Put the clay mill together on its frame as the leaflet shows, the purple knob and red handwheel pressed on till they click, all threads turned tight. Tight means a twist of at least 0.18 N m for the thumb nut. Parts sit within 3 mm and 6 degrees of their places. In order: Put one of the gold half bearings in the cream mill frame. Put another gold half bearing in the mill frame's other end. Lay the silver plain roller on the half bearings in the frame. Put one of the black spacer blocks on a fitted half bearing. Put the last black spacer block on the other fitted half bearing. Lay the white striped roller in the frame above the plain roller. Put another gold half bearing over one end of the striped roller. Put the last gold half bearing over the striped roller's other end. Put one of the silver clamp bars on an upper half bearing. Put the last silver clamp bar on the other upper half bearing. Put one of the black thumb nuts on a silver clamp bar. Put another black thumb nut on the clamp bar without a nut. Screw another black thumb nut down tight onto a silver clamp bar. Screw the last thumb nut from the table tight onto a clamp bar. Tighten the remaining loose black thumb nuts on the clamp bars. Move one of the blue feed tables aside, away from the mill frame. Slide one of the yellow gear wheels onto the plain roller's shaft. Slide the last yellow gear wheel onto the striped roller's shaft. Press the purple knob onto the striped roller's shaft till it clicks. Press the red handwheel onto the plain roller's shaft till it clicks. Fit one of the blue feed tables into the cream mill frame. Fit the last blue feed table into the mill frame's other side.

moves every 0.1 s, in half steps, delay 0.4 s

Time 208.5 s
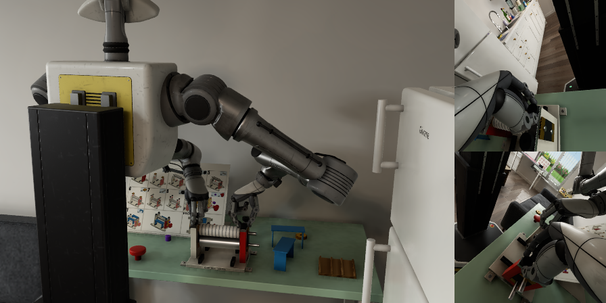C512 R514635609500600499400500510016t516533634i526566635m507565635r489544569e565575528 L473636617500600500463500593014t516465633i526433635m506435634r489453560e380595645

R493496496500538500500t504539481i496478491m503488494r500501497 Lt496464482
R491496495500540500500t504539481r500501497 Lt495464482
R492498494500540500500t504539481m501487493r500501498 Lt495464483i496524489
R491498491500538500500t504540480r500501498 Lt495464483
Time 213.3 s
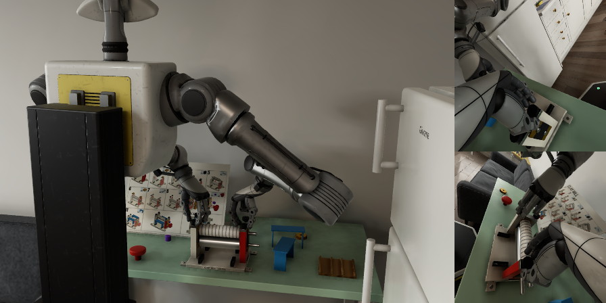C512 R514636609501600500416501554030t515527634i526573635m507574635r489544571e558582512 L472635617499600500416499555030t515472634i526426635m506427635r489456571e370604633

R505498550 L507500549
R504498539 L506498540
R501496523500500500500 L503498524
hold
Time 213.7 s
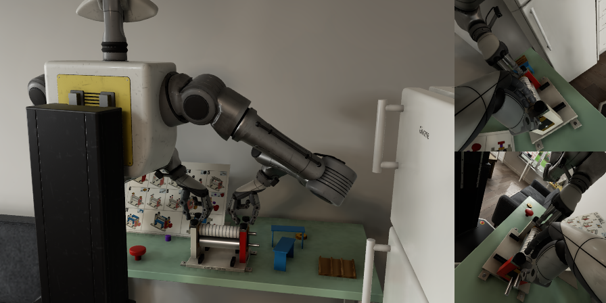C512 R515635614500600500402500518030t515527634i526573635m507574635r489544571e565575529 L473635622500600500402500519030t515472634i526426635m506427635r489456571e367611619

R498498499
hold
hold
R487500473 L507500529500498500500
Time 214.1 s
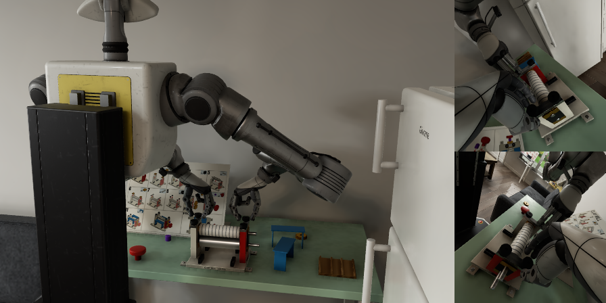C512 R517634622500600500402500518030t515527634i526573635m507574635r489544571e564577538 L475635630500600500402500519030t515472634i526426635m506427635r489456571e369609624

R481500451 L512498550
R510498473 L488496523e493496505
R539498516 L459498480
R536496551 L457500445501500498500
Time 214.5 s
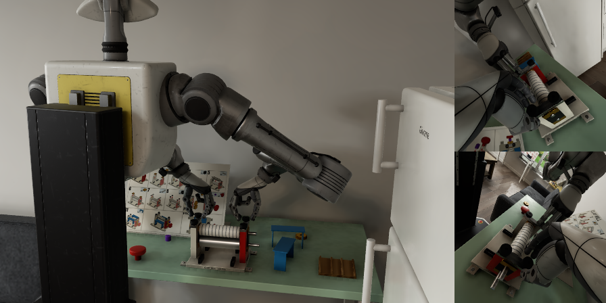C512 R516635620500600500402500518030t515527634i526573635m507574635r489544571e564577536 L476635632500600500402499519030t515472634i526426635m506427635r489456571e369609625

R518496569 L476502430
R489498555m499490499 L507502445i499510499
R463498523i497491499m500497500 L536502476i499503500m501511498
R449498477 L547498518i499500500
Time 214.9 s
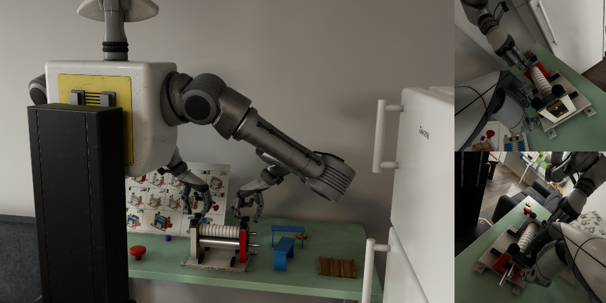C512 R520635619500600500402500518034t515527634i526573635m508582636r489544571e565575533 L472634633500600501402500518034t515472634i526418636m506427635r489456571e367608625

R453498443i500499500m500501500 L541496550i500499500m501500500
R480498435i501501500 L514496562m500499500
R506500442t502511499 L487496554t502490499
R533498481t502510499 L457498516t501493499
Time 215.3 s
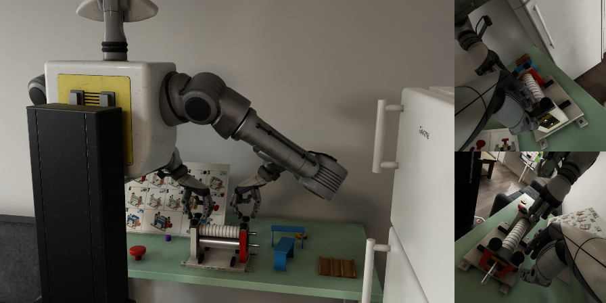C512 R516635628500600499402500518029t515528634i525573635m507573635r489544571e563577543 L476635625500600500402500518029t515472634i525428635m506427635r489456571e368611620

R548498521t500502500 L443498479t500498500
R538498552 L456500447t500501500e465518463
R519498567 L478502431t500501500e489522458
R489498553t500499500m500491498 L508504443i499511498
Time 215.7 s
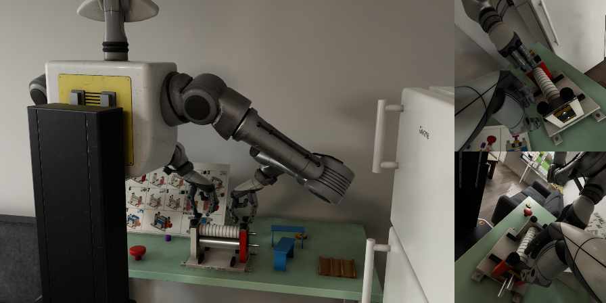C512 R515635616500600500402500518030t515527634i526574635m507574635r489544571e565576533 L477635636500600501402500518029t515472634i525427635m507427635r489456571e372608627

R462496520i497491499m500497499 L534502475m501511498
R449498477m500499500 L546498520i500500501
R454498446i500499500m500501500 L543496551i500499501m500501500
R480498435 L515496560m500499500
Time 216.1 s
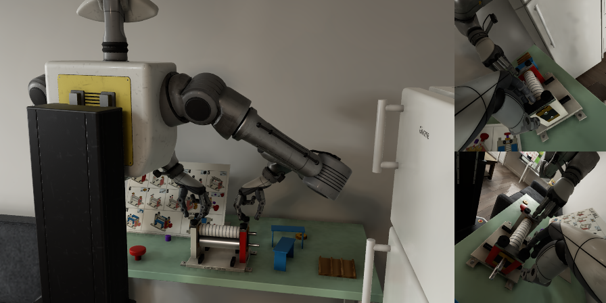C512 R521635627500600500402500518033t515528634i527580636m507574636r489544571e565576540 L471635626501600501402501518033t515472634i526426635m506420637r489456571e364611620

R506500442t502511499 L487496554t502490499
R533498481t502511499i500501500 L457498516t501493499
R546498520t500503500 L444498477t500499500
R538498552t500499500 L456500447
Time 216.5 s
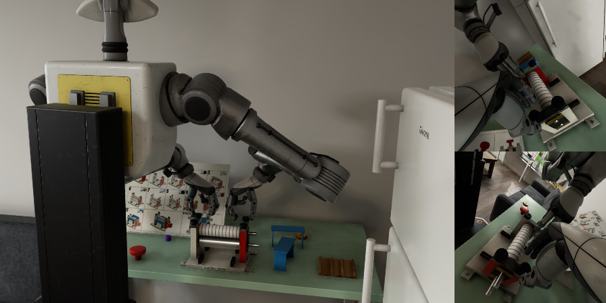C512 R513635619501600500402501518037t513520635i526573635m507573635r489544571e564577536 L479635633500600500402500518034t514477635i525427636m507427635r489456571e373609625

R519498567 L477502433e487520457
R490498552m499492499 L509504446i500511498
R462498520i498491499m500497500 L536502476i500503499m501511498
R448498479m500499500 L547498518i500500499
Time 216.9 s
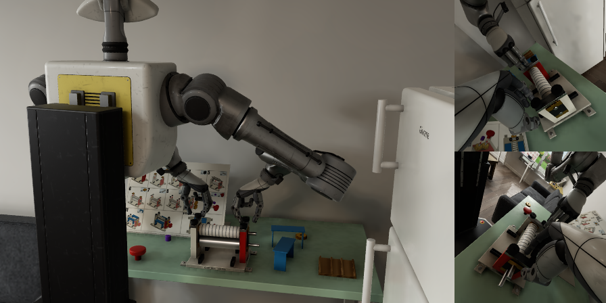C512 R520635621499600500402500518033t515529634i526576636m508581637r489544571e566575536 L471634631501600501402501518036t515472634i526418637m505421636r489456571e365609623

R454498446i500499500m500501500e495514459 L541498551i500499500m500501500
R480500435m500501500 L514496562
R506500442t502511499i500501500 L488494552t502490499i500499501
R534498480t502511499 L459496517m500499500
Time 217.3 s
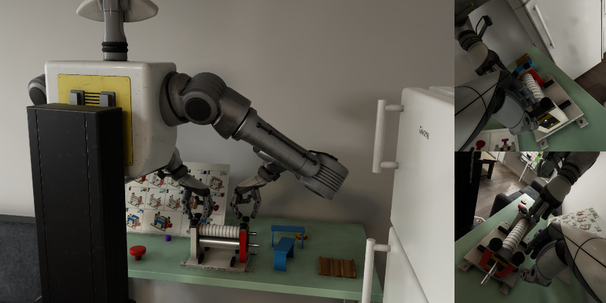C512 R516635628500600500402500518029t515528634i525573636m507573636r489544571e564577543 L476635625500600500402500518029t515472634i525428635m507427635r489456571e368612619

R547498518t500503500 L443500479t500499500
R538498552t500499500 L455500449
R518498569 L478502431i500506499
R489498553m499491498 L508504443i500511498
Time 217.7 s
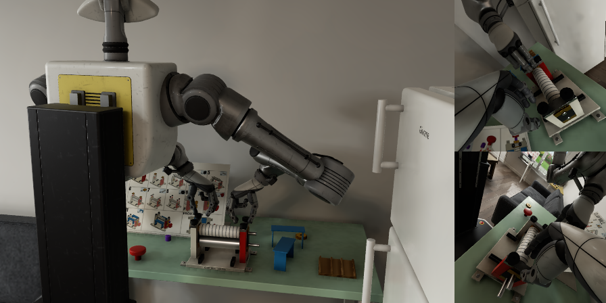C512 R515635616500600500402500518030t515527634i525573636m507574636r489544571e565577533 L477635636500600500402500518029t515472634i526426636m507427635r489456571e372608626

R462496520i498491499 L534502475m501511498
R449498477m500499500 L547498518i500500499
R454498446i500499500m500501500 L543496551i500499500m500501500e546484532
R480498435i500501500 L514496562
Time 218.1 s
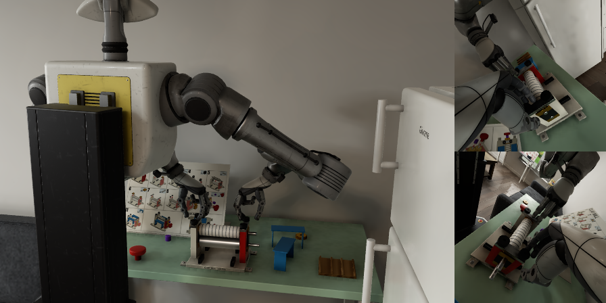C512 R520635628500600499402500518031t515528634i526576636m507574636r489544571e564576542 L472635625500600501402500518031t515472634i526427635m507423636r489456571e366611619

R506500442t502511499 L487496554t502490499
R533498481t502511499 L459498517t501493499m500499500
R548498521t500503500 L444498477t500499499
R538498552t500499500 L455500449
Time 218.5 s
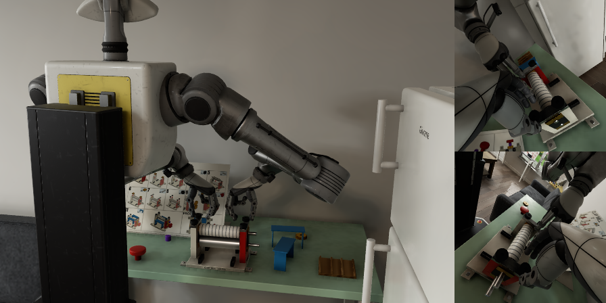C512 R512635621501600500402501518040t513517635i525573636m507573635r489544571e564578539 L479635631499600500402499518037t513480635i526427635m507427635r489456571e373610623

R519498567 L477502433t500501500
R489498553m499491498 L508504443i499511499
R465498527i499491498m500497499 L532502470i499503500m501511498
R467498507i500496499 L528498490
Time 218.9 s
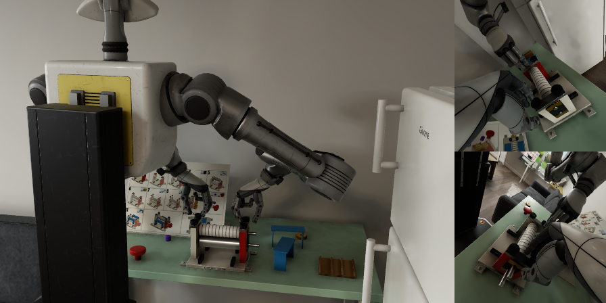C512 R520635619500600500402500518032t515529634i525574636m508581637r489544571e566575534 L472635633501600501402501518034t515472634i526417636m507426635r489456571e367609624

Ri500499500m500501500 Li500499500m500501500
L499498497m500499500
Ri500501500
R494498494 L501498503
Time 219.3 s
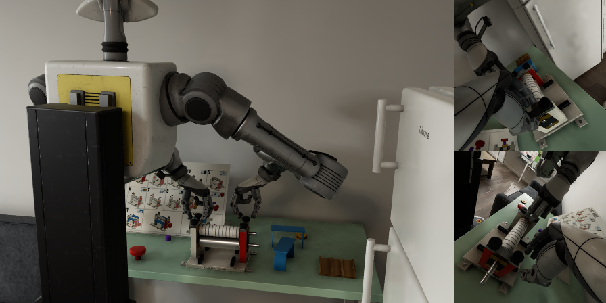C512 R516635629500600499402500518029t515528634i526573635m507573635r489544571e563577544 L476635624500600501402500518029t515472634i525428635m507427635r489456571e369612619

R478498470 L516498529
R467500444 L530498555498500499500
R483500434 L514498562
R507500440t502511499 L489496553t502490499e491488525
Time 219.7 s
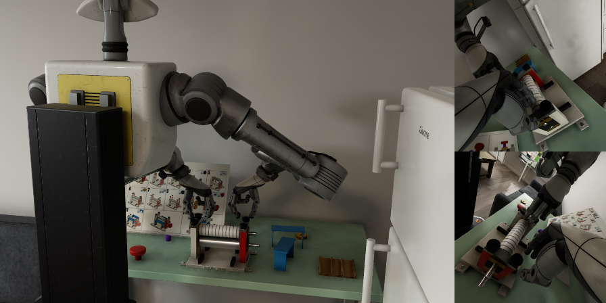C512 R516635628500600500402500518030t515528634i526573635m507574635r489544571e563577544 L476635624500600501402500518029t515472634i526427635m507426635r489456571e370612619

R534498480t502512498 L457498516t501493499e466500500
R549498519t501503499 L442498478t500498500
R538498552 L455498449t500501500
R518498569t500498501 L477502433
